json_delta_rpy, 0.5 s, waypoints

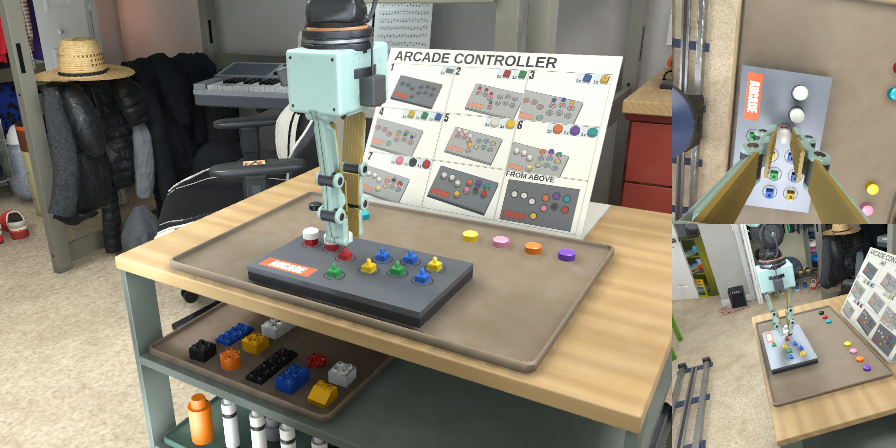R 756 193 82, 0 0 -100, 100 -1 0, 23. Camera 35 -286 418, 77 53 -36, 55 -83 -4

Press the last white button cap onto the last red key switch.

{"arm": {"position": {"x": 0.0, "y": -0.3, "z": -7.6}, "rotation": {"roll": 0.1, "pitch": -0.1, "yaw": 0.0}, "grip": 0.00}}
